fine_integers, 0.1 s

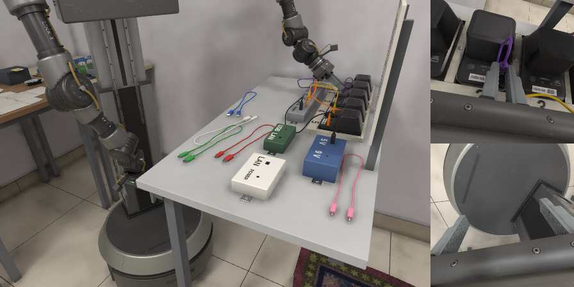R 130 -70 506, -20 6 -98, -76 -64 11, 110. L 368 753 855, 68 39 -63, 50 -87 0, 11. Base. Camera 1084 -253 1239, -76 43 -48, 51 86 -4
12997,-7048,50588,28031,-13209,-3214,11000,36790,75278,85502,-25567,-6805,-12265,1136,0,0,0

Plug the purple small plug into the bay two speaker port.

13010,-7069,50581,28028,-13209,-3218,11000,36791,75303,84948,-25566,-6808,-12260,0,0,2,2
